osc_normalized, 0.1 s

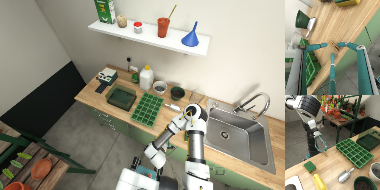R 388 -68 944, 76 -9 -64, -64 8 -77, 42, tips 0 -27 199, 24 13 200, -24 14 200. Base. Camera 52 19 1943, 55 19 -81, 32 -95 0

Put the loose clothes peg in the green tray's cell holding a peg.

[-0.004, -0.002, -0.019, 0.000, 0.000, 0.000, 0.54, 0.000, 0.010, -0.005, -0.016, -0.006, 0.000, 0.012, -0.007, 0.002, 0.000, 0.000, 0.000]
